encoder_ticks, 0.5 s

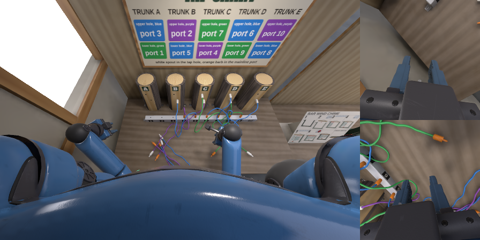R joints 0 -20 140 0 -108 110, 332 -214 1052, 21 0 -98, -92 34 -20, 36. L joints 42 -8 140 19 -108 -90, 373 383 1119, 49 1 -87, -74 -53 -42, 36. Torso joints 831. Base. Head 0 62. Camera 95 2 1738, 47 0 -88, 0 -100 0
2047,1822,3643,2047,818,3299,36,2522,1954,3640,2269,822,1027,36,831,0,0,2048,2048,2753

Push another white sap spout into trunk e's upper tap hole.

2002,1838,3621,2055,808,3189,36,2521,1954,3642,2269,822,1028,36,831,0,0,2048,2048,2752
